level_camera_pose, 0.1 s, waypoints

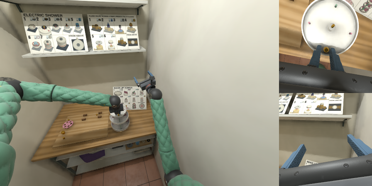R 20 321 664, -41 -24 88, 90 -26 34, 110. L -195 648 572, -7 95 30, 97 0 24, 23. Base. Camera 1716, 0 59 81, 100 0 0
R505580416459476588590474534110 L451662393493595530597500524023 B500500500

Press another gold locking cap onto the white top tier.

L447659392492595530597500524029
